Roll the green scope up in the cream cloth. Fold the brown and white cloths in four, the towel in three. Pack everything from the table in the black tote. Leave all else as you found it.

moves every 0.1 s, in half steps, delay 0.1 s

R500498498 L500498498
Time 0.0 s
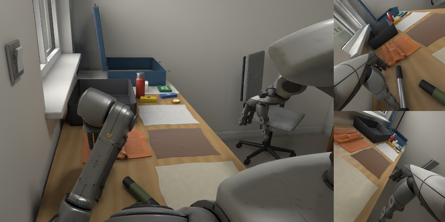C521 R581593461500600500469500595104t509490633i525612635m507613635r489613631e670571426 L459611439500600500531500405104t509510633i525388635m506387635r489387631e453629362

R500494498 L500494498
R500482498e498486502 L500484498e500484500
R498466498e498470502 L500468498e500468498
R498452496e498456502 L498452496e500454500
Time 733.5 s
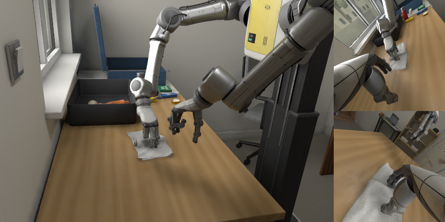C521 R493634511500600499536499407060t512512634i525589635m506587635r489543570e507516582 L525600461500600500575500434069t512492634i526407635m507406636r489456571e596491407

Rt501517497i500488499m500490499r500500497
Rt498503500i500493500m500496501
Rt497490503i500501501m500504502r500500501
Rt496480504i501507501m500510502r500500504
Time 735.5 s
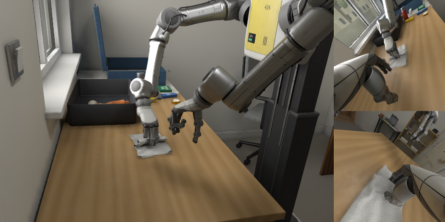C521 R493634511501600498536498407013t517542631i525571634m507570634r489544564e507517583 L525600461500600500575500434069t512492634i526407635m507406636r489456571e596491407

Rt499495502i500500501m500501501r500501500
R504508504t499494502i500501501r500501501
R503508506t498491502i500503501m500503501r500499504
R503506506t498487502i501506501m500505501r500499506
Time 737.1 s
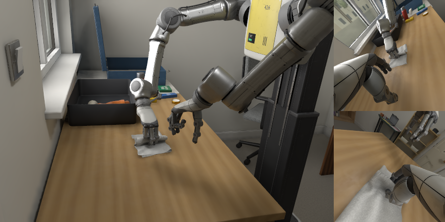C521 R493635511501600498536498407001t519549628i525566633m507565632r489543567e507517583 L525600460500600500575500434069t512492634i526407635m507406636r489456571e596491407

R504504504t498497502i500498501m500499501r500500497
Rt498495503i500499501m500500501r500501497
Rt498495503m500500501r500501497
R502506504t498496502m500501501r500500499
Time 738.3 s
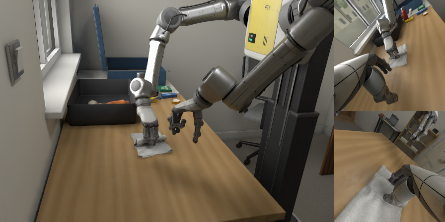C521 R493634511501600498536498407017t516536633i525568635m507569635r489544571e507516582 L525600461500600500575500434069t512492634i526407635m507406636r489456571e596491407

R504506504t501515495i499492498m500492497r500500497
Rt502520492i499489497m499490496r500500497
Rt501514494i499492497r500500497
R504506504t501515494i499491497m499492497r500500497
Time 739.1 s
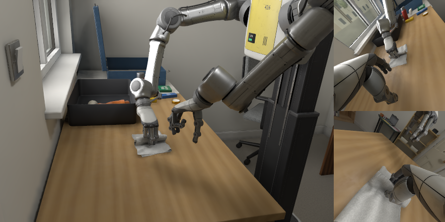C521 R493634511501600498536498407001t518546631i525563634m507563634r489544563e507517583 L525600461500600500575500434069t512492634i526407635m507406636r489456571e596491407

R502508504t501518492m499489496
Rt501518492r500501498
R502506504t501519492r500502499
Rt501519492i499489496
Rt501519492
Rt502519492i499488496
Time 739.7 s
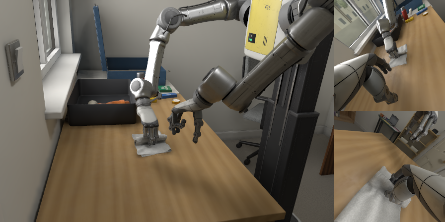C521 R493634511501600498536498407000t518546631i525563634m506562634r489547560e507517583 L525600461500600500575500434069t512492634i526407635m507406636r489456571e596491407

Rt502519492
Rt502520491
Rt502520491m500489495
Rt502520491
Rt502520491
Rt502520491
Rt502520491
Rt502520491
R504504504t502520491
R504498504502500500500t502520491
R504490504t502520491e498500500
R504482504t502520491e495496506
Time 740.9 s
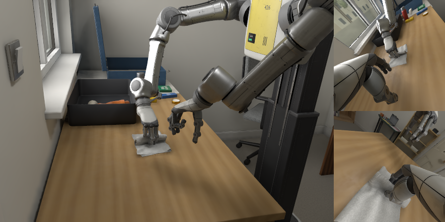C521 R493634511501600498536498407000t518546632i526562635m508562634r489547560e507516583 L525600460500600500575500434069t512492634i526407635m507406636r489456571e596491407

R502476504t502520491m498488495
R502472502t502520491
R504472502502500500500t502520491
R502472502t502521491i497488496
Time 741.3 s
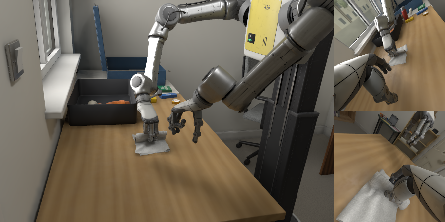C521 R493629511500600499536499407000t518546632i526562635m506562635r489547560e506513585 L525600461500600500575500434069t512492634i526407635m507406636r489456571e596491407

R502472502t502521491
R502472502t502521490
R502472502t502521490i498486495m500488494
R502472502502500500500t502521490
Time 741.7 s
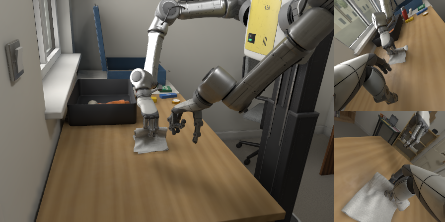C521 R494624511500600500536499407000t518546632i525563635m506561634r489547560e505507585 L525600460500600500575500434069t512492634i526407635m507406636r489456571e596491407

R502472502t502521490
R504474502t502522490
R502472502t502522490
R502472502502500500500t502522490
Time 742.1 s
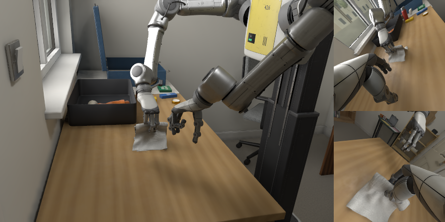C521 R494619511500600500536500407000t518546632i525562635m506561634r489547560e504502585 L525600460500600500575500434069t512492634i526407635m507406636r489456571e596491407

R502472502t502522490
R502472502t502522490
R502474504500502500500t502522490
R502472504502502500500t502522490
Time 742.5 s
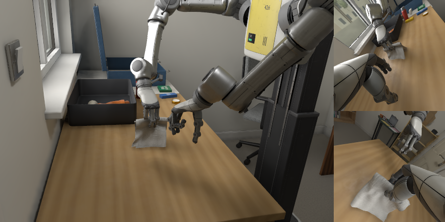C521 R494613511500600501536501407000t518546632i525562635m506561634r489547560e504497585 L525600460500600500575500434069t512492634i526407635m507406636r489456571e596491407

R502472504t502522490
R502472502t502522490
R502472504500502500500t502522490
R502474504502502500500t502522490
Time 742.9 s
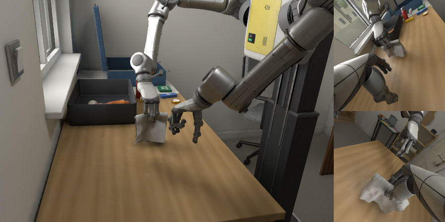C521 R493608511500600502535502406000t518546632i525562635m506561635r489547560e505491585 L525600460500600500575500434069t512492634i526407635m507406636r489456571e596491407

R502472504t502522490
R502472504502502500500t502522490
R502474504t502522490
R500476504500502502500t502522490
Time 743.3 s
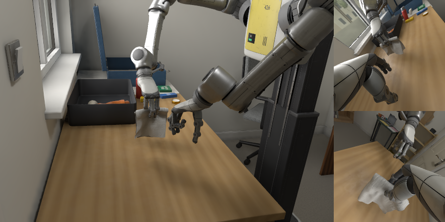C521 R493602511500600504533504406000t518546632i525563635m506561635r489547560e505486585 L525600460500600500575500434069t512492634i526407635m507406636r489456571e596491407

R502482504t502522490
R502486504t502522490
R502490502t502522490
Rt502522490
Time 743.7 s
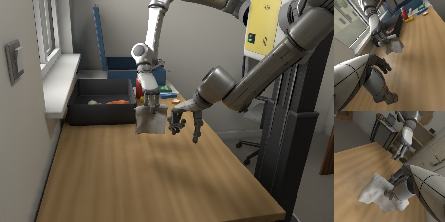C521 R493599512499600504533504406000t518546632i525563635m506561635r489547560e505482586 L525600461500600500575500434069t512492634i526407635m507406636r489456571e596491407

Rt502522490
Rt502522490
Rt502522490m500487494
Rt502522490
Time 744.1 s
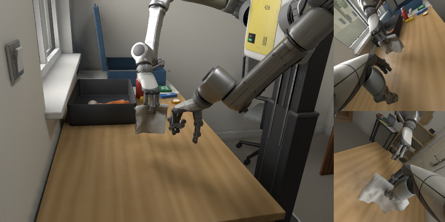C521 R493599512499600504533504406000t518546632i525563635m506561635r489547560e505482586 L525600460500600500575500434069t512492634i526407635m507406636r489456571e596491407

Rt502522490
Rt502522490
Rt502523490
Rt502523489i498486494
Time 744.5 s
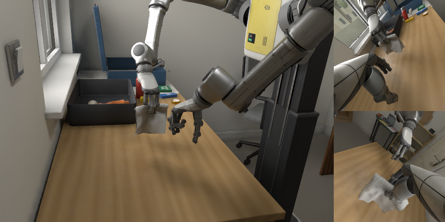C521 R493599512499600504533504406000t518546633i525562635m507561635r489547560e505482586 L525600460500600500575500434069t512492634i526407635m507406636r489456571e596491407

Rt502523489
Rt502523489
Rt502523489
Rt502523489
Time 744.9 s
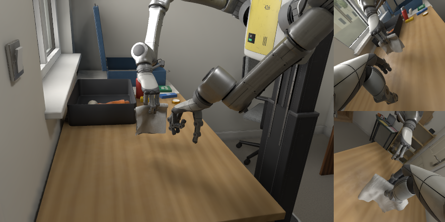C521 R493599512499600504533504406000t518546633i526562635m507562635r489547560e505482586 L525600460500600500575500434069t512492634i526407635m507406636r489456571e596491407

Rt502523489
R502496504502502500500t502523489
R500488504t502523489
R498478502t502523489
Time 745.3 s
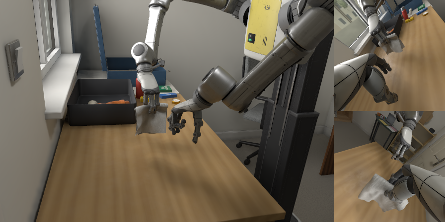C521 R493599512499600505532505405000t518546633i526562635m507562635r489547560e506482586 L525600461500600500575500434069t512492634i526407635m507406636r489456571e596491407

R496470502t502523489
R494464503502502500500t502523489
R491460507t502523489
R489458507502502502500t502523489
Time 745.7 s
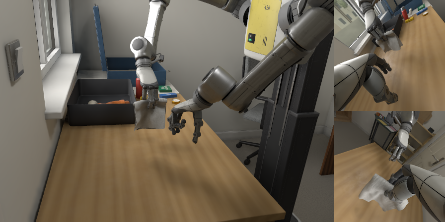C521 R491593512499600505531506405000t518546633i526562635m507562635r489547560e507477585 L525600460500600500575500434069t512492634i526407635m507406636r489456571e596491407

R487460509502502502500t502523489
R485462511504502500500t502523489
R483462512504502500500t502523489
R482464514504504500500t502523489e506480501
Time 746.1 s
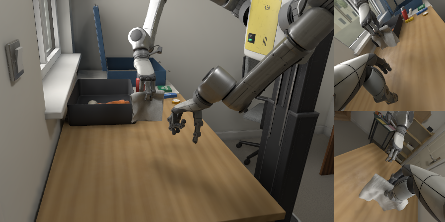C521 R488585513498600507530508405000t518546633i526562635m507562635r489547560e509469584 L525600461500600500575500434069t512492634i526407635m507406636r489456571e596491407

R482466518504504502500t502523489e501486512
R482470522t502523489e499490514
R479472524504502500500t502523489e499494514
R479474524t502523489e499496514
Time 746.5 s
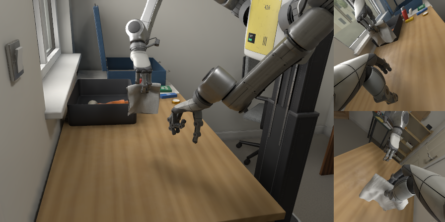C521 R484578517497600509528510404000t518546633i526562635m507562635r489547560e510464587 L525600461500600500575500434069t512492634i526407635m507406636r489456571e596491407

R482478522504502500500t502523489e499496510
R486482521t502523489
R488486517t502523489
R493492513t502523489e497506506
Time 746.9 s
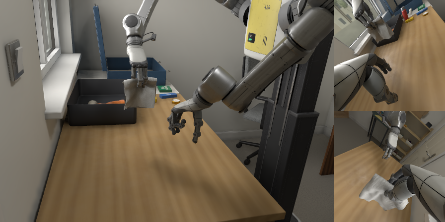C521 R480574521497599512527512404000t518546633i526562635m507562635r489547560e510462590 L525600460500600500575500434069t512492634i526407635m507406636r489456571e596491407

Rt502523489e498508502
Rt502523489
Rt502523489
Rt502523489
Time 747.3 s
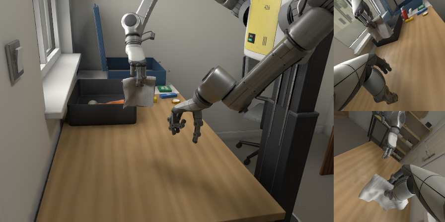C521 R479574522497599512527512404000t518546633i526562635m507562635r489547560e509462592 L525600461500600500575500434069t512492634i526407635m507406636r489456571e596491407

R502498502t502523489
Rt502523489
Rt502523489
Rt502523489 B500497500
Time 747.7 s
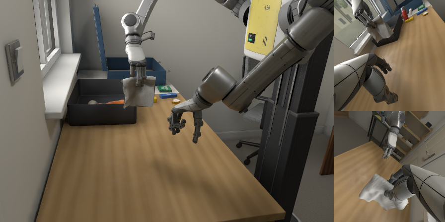C521 R479574522497599512527512404000t518546633i526562635m507562635r489547560e509462591 L525600460500600500575500434069t512492634i526407635m507406636r489456571e596491407

Rt502523489 B500486500
Rt502523489 B500471500
Rt502523489 B500456500
Rt502523489 B500446500
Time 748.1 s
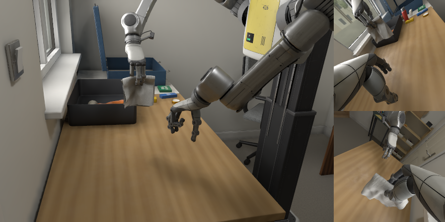C521 R478574528497599513527513405000t518546633i526562635m507562635r489547560e508462597 L523601467500600500575501434069t512492634i526407635m507406636r489456571e594491413

Rt502523489 B500441499
Rt502523489 B500444499
Rt502523489 B500452500
R505498490502500502500t502523489 B500465500
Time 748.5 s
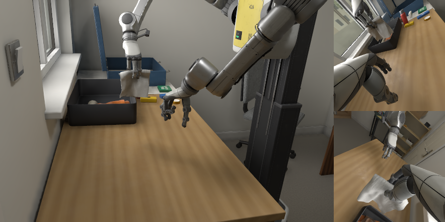C521 R471574553497599511526512404000t518546633i526562635m507562635r489547560e502462620 L517600492500600499575499433069t512492634i526407635m507406636r489456571e588491435

Rt502523489 B500481500
Rt502523489
R505498492t502523489
Rt502523489
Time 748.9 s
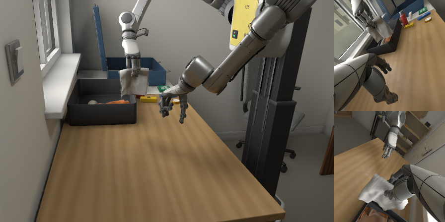C521 R470574559497599512526512404000t518546633i526562635m507562635r489547560e500462628 L515600498500600499575500434069t512492634i526407635m507406636r489456571e587491444

Rt502523489
Rt502523489
Rt502523489
Rt502523489
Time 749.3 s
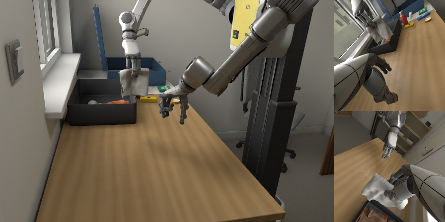C521 R470574559497599512526513404000t518546633i526562635m507562635r489547560e500462628 L515600497500600500575500434069t512492634i526407635m507406636r489456571e587491444

Rt502523489
Rt502523489
Rt502523489
Rt502523489
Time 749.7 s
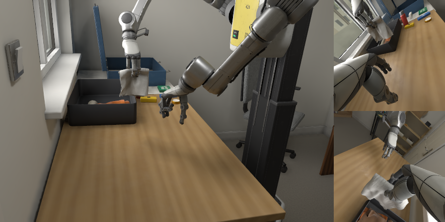C521 R470574558497599512526513404000t518546633i526562635m507562635r489547560e500462628 L515600497500600500575500434069t512492634i526407635m507406636r489456571e587491444

Rt502523489
Rt502523489
Rt502523489
Rt502523489
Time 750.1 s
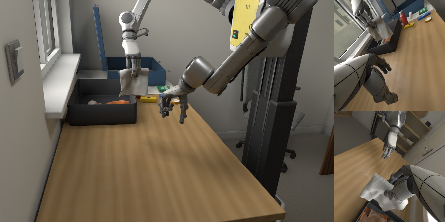C521 R470574559497599512526513404000t518546633i526562635m507562635r489547560e500462628 L515600497500600500575500434069t512492634i526407635m507406636r489456571e587491444

Rt502523489
Rt502523489
Rt502523489
Rt502523489
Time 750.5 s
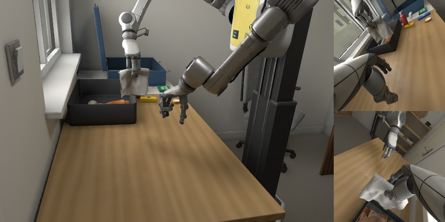C521 R470574558497599512526513404000t518546633i526562635m507562635r489547560e500462628 L515600497500600500575500434069t512492634i526407635m507406636r489456571e587491444

Rt502523489
Rt502523489
Rt502523489
Rt502523489
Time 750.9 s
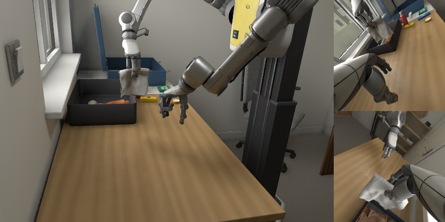C521 R470574558497599512526513404000t518546633i526562635m507562635r489547560e500462628 L515600497500600500575500434069t512492634i526407635m507406636r489456571e587491444

Rt502523489
Rt502523489
Rt502523489
Rt502523489
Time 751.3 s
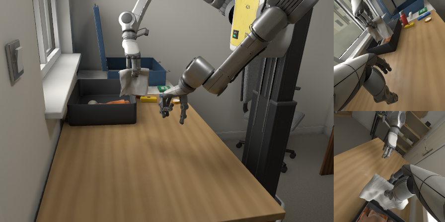C521 R470574559497599512526513404000t518546633i526562635m507562635r489547560e500462628 L515600497500600500575500434069t512492634i526407635m507406636r489456571e587491444

Rt502523489
Rt502523489
Rt502523489
Rt502523489
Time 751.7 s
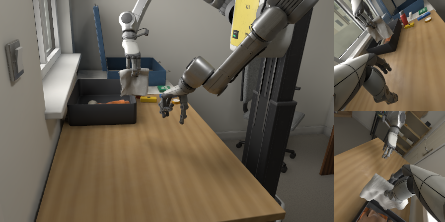C521 R470574558497599512526513404000t518546633i526562635m507562635r489547560e500462628 L515600497500600500575500434069t512492634i526407635m507406636r489456571e587491444

Rt502523489
Rt502523489
R497498508t502523489
R488496517t502523489e493514513
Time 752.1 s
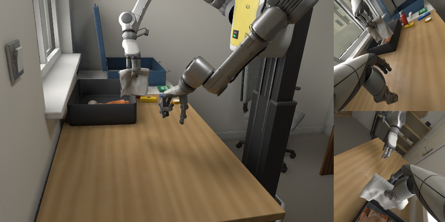C521 R470574559497599512526513404000t518546633i526562635m507562635r489547560e500462628 L515600497500600500575500434069t512492634i526407635m507406636r489456571e587491444

R479496528t502523489e487520525
R472496535t502523489e487522529
R470496541502502500500t502523489e487522529
R468496543t502523489e487524531
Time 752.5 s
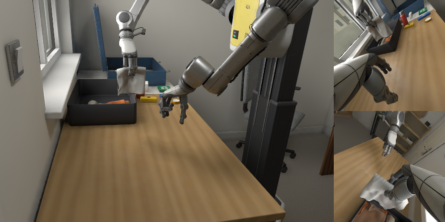C521 R465573564496599512526513404000t518546633i526562635m507562635r489547560e499464633 L515600497500600500575500434069t512492634i526407635m507406636r489456571e587491444

R468494543t502523489e489522531
R467496545502500500500t502523489e491522531
R469496547t502523489e489526531
R469496547504502500500t502523489e491526533
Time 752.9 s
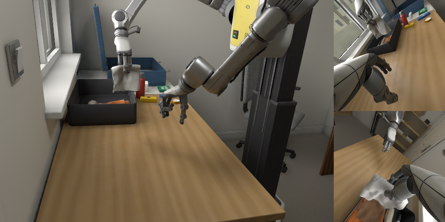C521 R458573572496599514526514404000t518546633i526562635m507562635r489547560e497467641 L515600497500600500575500434069t512492634i526407635m507406636r489456571e587491444

R469496547t502523489e491528531
R471498547t502523489i497486495e493528531
R473498548502500500500t502523489e493528529
R475498550t502523489e493530531
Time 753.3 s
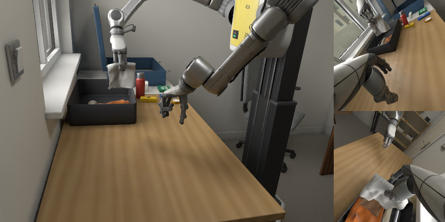C521 R451573582496599515525516404000t518546633i526562635m507562635r489547560e495471649 L515600497500600500575500434069t512492634i526407635m507406636r489456571e587491444

R475496550502502502500t502523489e493528531
R477500552502502500500t502523489e499524532
R479498552504502500500t502523489e499524530
R481498552t502523489e497528530
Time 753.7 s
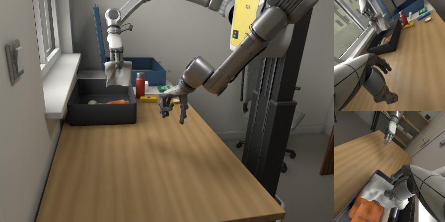C521 R446573592496598517524517404000t518546633i526562635m507561635r489547560e494475656 L515600497500600500575500434069t512492634i526407635m507406636r489456571e587491444

R483498553t502523489e501526534
R484500555502502500500t502523489e499526530
R486500555504502500500t502523489e501526530
R486500555t502523489e503528532
